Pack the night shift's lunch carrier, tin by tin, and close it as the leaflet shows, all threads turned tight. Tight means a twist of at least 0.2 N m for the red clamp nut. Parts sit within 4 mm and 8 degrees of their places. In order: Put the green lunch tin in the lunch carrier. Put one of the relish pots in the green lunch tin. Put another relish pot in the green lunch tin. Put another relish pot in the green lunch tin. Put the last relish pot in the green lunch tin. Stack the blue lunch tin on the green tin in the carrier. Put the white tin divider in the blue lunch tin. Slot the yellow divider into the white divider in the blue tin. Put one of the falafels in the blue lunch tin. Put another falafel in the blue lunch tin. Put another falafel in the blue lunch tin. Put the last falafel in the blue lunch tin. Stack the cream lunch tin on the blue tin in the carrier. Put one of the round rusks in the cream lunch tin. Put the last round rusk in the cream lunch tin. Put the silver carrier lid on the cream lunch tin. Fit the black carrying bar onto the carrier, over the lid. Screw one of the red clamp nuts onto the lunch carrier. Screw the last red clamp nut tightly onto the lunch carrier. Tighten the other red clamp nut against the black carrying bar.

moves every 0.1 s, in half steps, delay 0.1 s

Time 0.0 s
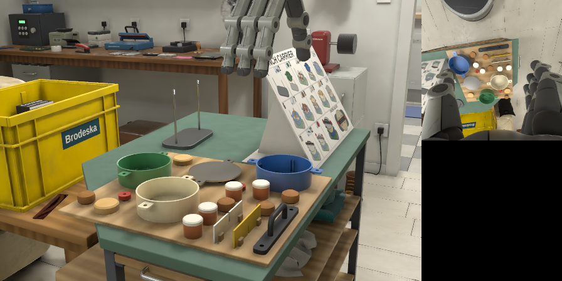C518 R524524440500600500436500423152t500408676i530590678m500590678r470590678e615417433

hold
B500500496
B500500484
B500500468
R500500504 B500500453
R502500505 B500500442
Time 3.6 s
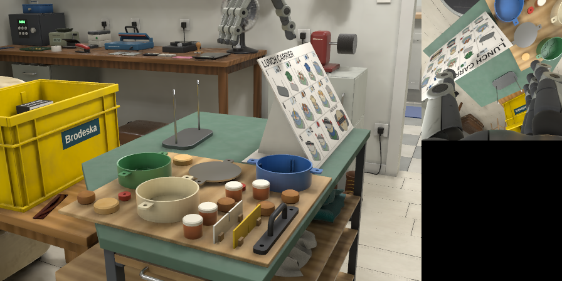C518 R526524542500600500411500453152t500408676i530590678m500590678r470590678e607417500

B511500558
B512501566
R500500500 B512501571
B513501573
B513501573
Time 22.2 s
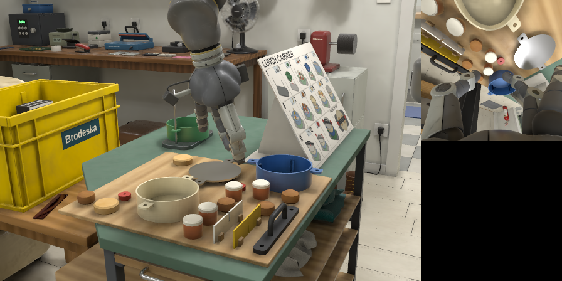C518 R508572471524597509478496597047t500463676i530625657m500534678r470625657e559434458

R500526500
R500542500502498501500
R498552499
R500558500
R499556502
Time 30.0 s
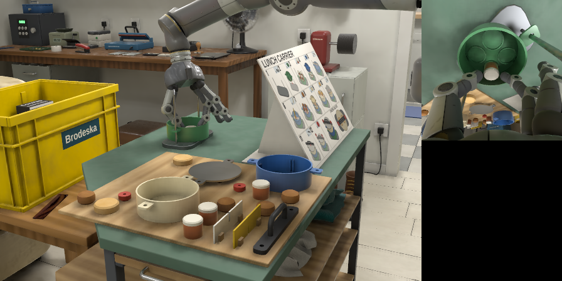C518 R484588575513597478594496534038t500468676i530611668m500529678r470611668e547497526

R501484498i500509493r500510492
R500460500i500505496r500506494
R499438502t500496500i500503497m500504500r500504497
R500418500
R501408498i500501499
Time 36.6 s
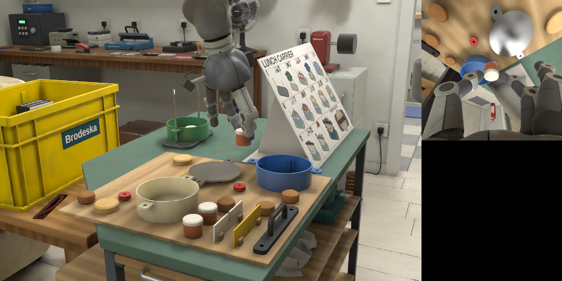C518 R513568503526596514465496593031t500471675i530596676m500525678r470606672e561431470

R463472623
R463474623
R464472621
R465472622
R465472622
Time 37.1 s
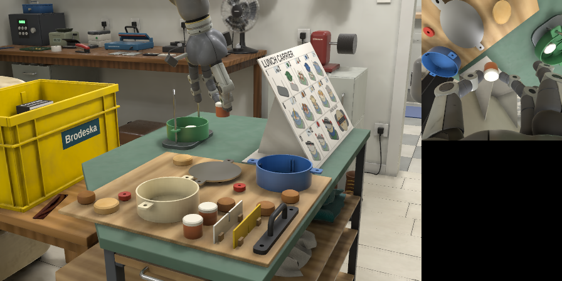C518 R503560537526596514465496593031t500471675i530594676m500525678r470606672e555438486

R464474621
R463478623
R464494621
R465514617
R469544606502500501500
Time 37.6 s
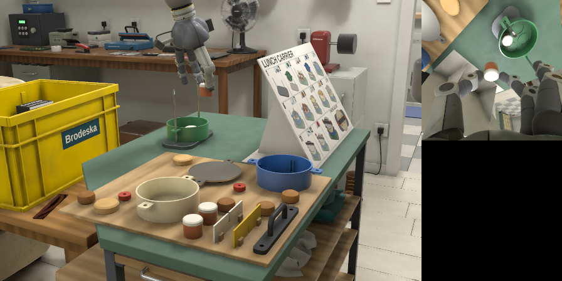C518 R493557570526596513465497594031t500471675i530594676m500525678r470606672e548456505

R474568588
R480576559
R488570532
R495548513
R497524501
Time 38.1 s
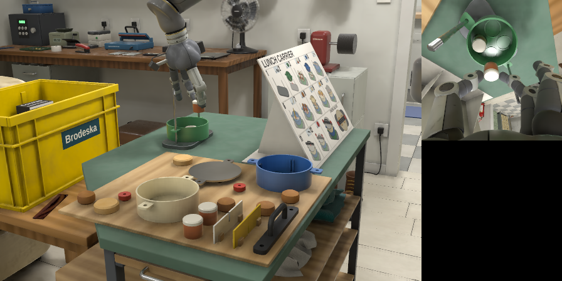C518 R489574585527595514465496594031t500471675i530594676m500525678r470606672e544478517

R498508499
hold
hold
hold
hold
R499504497500502500500
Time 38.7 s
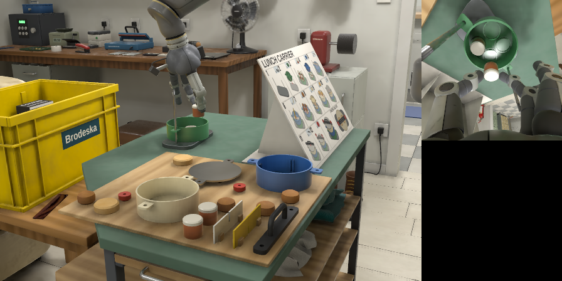C518 R488575585526596514465496594031t500471675i530594676m500525678r470606672e544478517

R497510497
R499516497
R501520498
R500534500
R500546500
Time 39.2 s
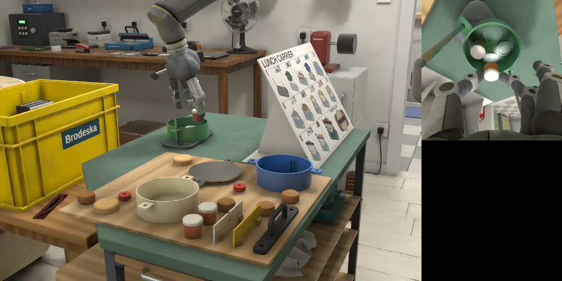C518 R488581584526596514466496594031t500471675i530594676m500525678r470606672e544482517

R500542500
R500528500
R500518500
R500514500
hold
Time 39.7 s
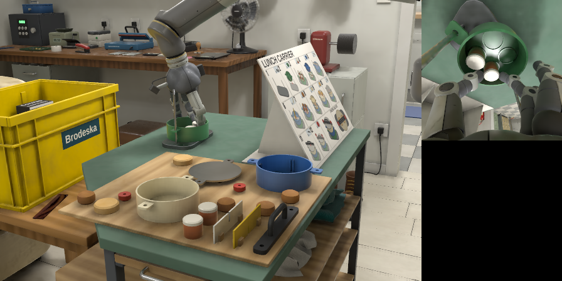C518 R488589584526595514466496594031t500471675i530594676m500525678r470606672e543487518

hold
hold
hold
Rt500503500m500496499r500501499
R500496500t500501500m500499500r500501500
Rt500498500m500502500
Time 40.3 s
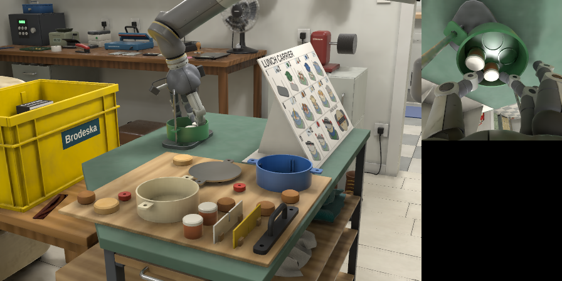C518 R488589584526596514466496594032t500470676i530594676m500526678r470605672e543487518

R502496501t500497500m500503500r500501499
hold
R500498500t500499500i500502499m500502500
Ri500515492r500510493
Ri500516491m500501500r500511492
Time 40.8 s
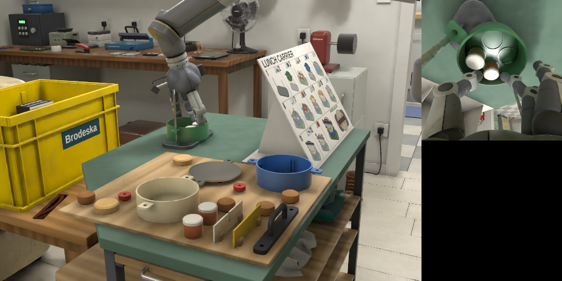C518 R488588584526596514466496594038t500468676i530598675m500529678r470607671e543486518

Ri500517490r500514490
R500494500i500514491r500510492
R500486500i500510493r500506495
R500464500i500508494r500504497
R501442496500498500500t500496500i500506495m500504500r500503497
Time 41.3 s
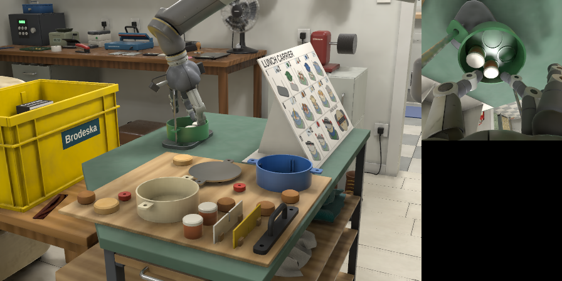C518 R488584584526596514466496594038t500468676i530619662m500530678r470621660e543484518

R502422484500494500500i500505496
R502412467500490500500i500504497m500504500r500502498
R503410439501480498500
R505418412501472498500
R504440391499466497500
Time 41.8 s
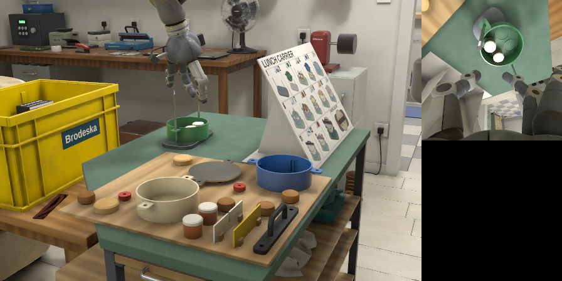C518 R489562571523596518452495588046t500464676i530624657m500534678r470624657e547458505

R507464379499462497500
R508484375499460497500
R508494375500460500500
R506500374500460500500
R506500374499460497500
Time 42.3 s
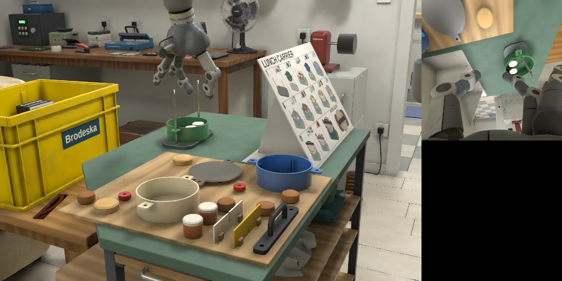C518 R490557538515596526423495563047t500464676i530624658m500534678r470624657e556437485

R507500377499460497500
R507500377498462499500
R507500377500462500500
R507500377500460500500
R507500377499460497500
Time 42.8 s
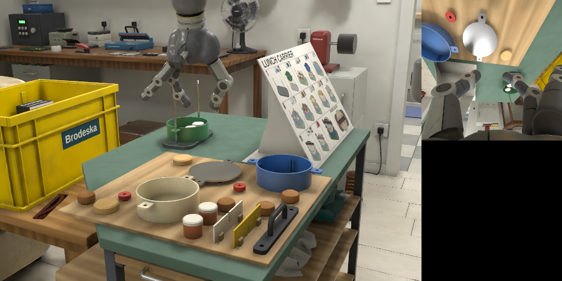C518 R492557503504595530404495529047t500464676i530624658m500534678r470624657e565428471

R507500379499460497500
R507500379500460500500
R507504377500460500500
R507518379498462499500
R506536381498462499500
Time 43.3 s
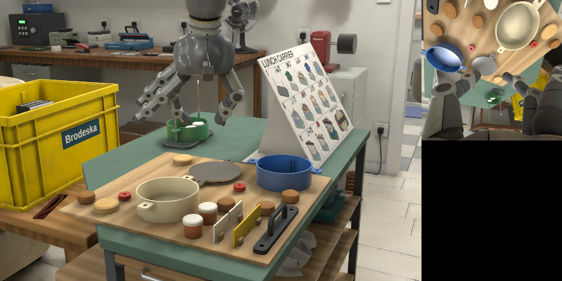C518 R494558469493595529401496491047t500464676i530624658m500534678r470624657e570425459

R507558389500464500500
R506574404500468500500
R504576431498478499500
R503566456497486501500
R501542481
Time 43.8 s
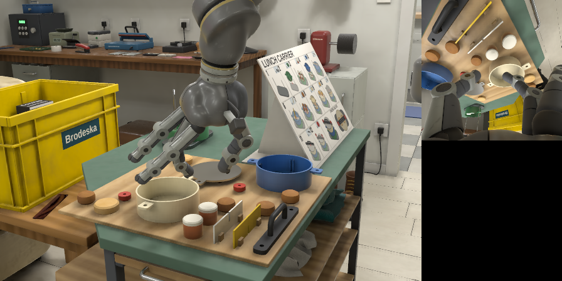C518 R495577446486595527406496466047t500464676i530624658m500534678r470624657e563434448

R500520494
R499506502500500500500
R501502503
hold
hold
hold
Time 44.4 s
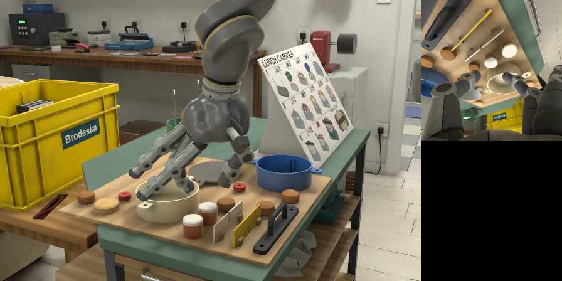C518 R495579446486595527406496465047t500464676i530624658m500534678r470624657e562435446

R499512502498500499500
R500526500
R500538500
R500544500
R500538500499498502500
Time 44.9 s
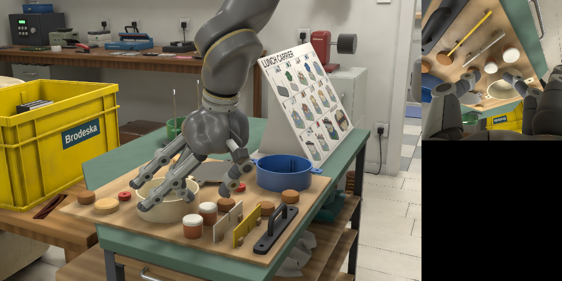C518 R495587445487596526406496465047t500464676i530624658m500534678r470624657e558440445

R502526501
R502512501
hold
hold
Rt500504500m500495500
Rt500508500m500492500
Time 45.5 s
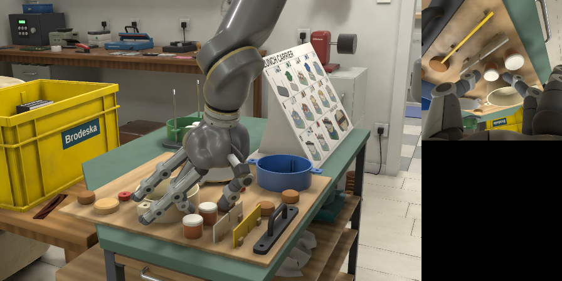C518 R495591446486596525407495464047t500464676i530624658m500534678r470624657e557442444

R500500500t500504499i500499500m500495499r500498502
Rt500503500i500501499m500497500r500501500
Rt500505500m500495500
Rt500504500
Rt500501500m500495500
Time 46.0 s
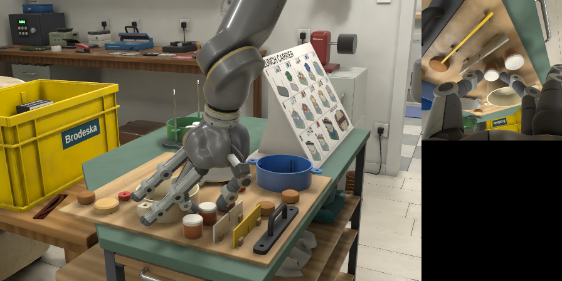C518 R495591446486596525407495464033t500470676i530622659m500527678r470625657e557442444

Rt500502499i500501499m500496498r500499500
Rt500505498i500497502m500491497r500496503
Ri500492506r500492507
Rt500507498i500491507r500492506
Ri500494505r500494505
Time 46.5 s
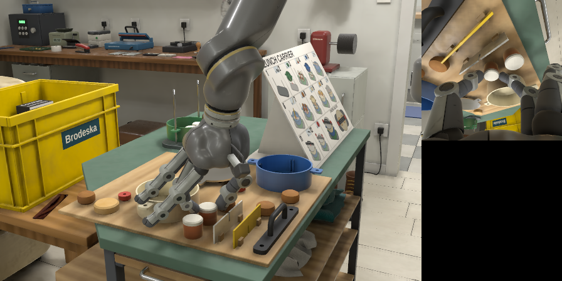C518 R495591446486596525407495464031t500471675i530612667m500525678r470615665e557442444

Ri500497502r500495504
Rt500506499r500493504
Ri500499501m500491498r500496503
R500498500i500497502
R500492500
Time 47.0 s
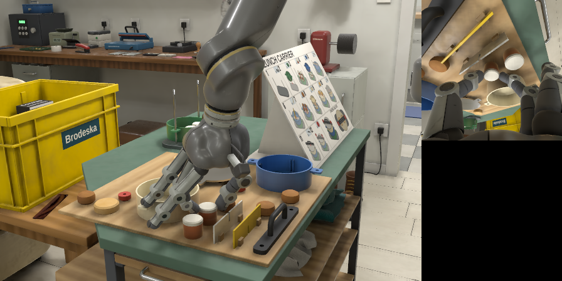C518 R495591446486596525407495464031t500471676i530609670m500526678r470606672e557442444

R500482500
R501460503
R503440510
R505428527
R508426552
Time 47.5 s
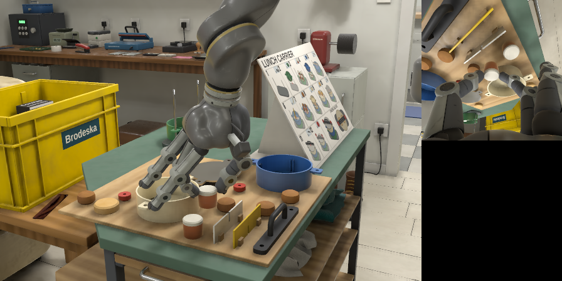C518 R495578448485596525407495464031t500471676i530606671m500526678r470607671e563434448

R512436581
R516448606
R515454621
R511454626
R506454626501502498500
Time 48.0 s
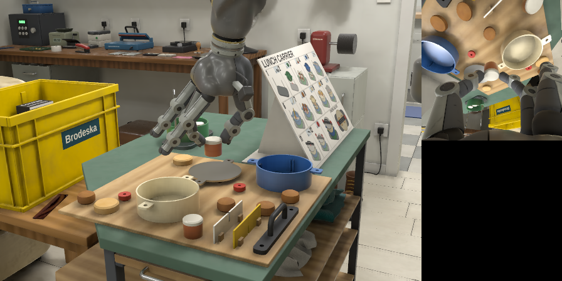C518 R499563477485596525407495464031t500471676i530606671m500526678r470608671e573422465

R505456625
R500456626
R496456626
R492462625
R488470624
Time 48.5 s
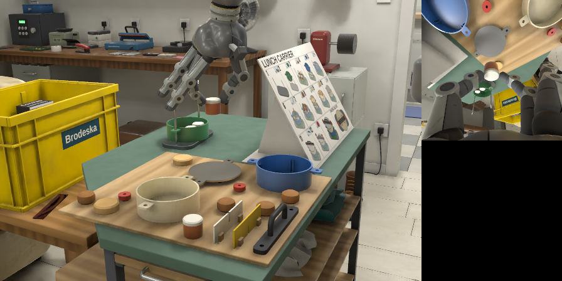C518 R499552512486596525406496465031t500471676i530606671m500526678r470608671e579418481

R484480622
R482488623
R477494624
R474500623502500501500
R470504621
